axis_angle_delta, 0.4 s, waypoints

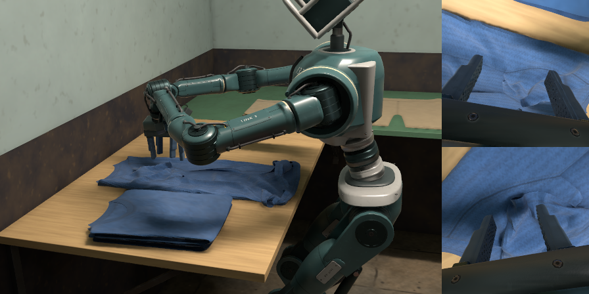R 587 -75 866, 5 8 -100, -91 42 -1, 51. L 508 113 929, 0 -17 -99, 100 4 0, 79. Base. Camera -69 1571 1489, 26 -91 -33, -96 -26 -3

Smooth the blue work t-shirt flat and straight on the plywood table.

right position: 0.0 0.3 -2.3; rotation: -0.22 0.13 -0.97 7.4; gripper: 4.7
left position: 0.0 0.0 0.0
base: 0.0 0.0 0.0
